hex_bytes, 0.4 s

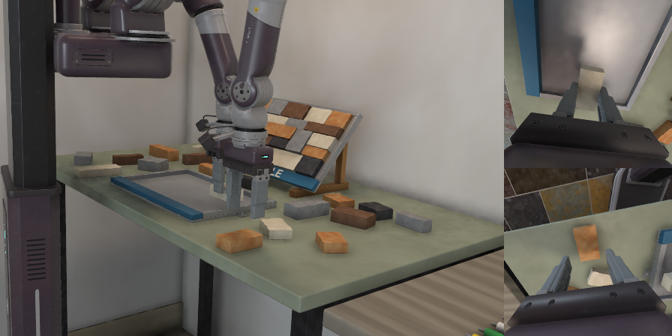R 4 333 1155, -1 100 0, -63 -1 78, 65. L -40 358 1403, -1 100 0, 78 1 63, 38. Base. Camera 413, 1 22 98, 100 -5 0

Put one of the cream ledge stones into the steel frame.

8008008008008008004EF81E80385E7ED7F0800B67800800800
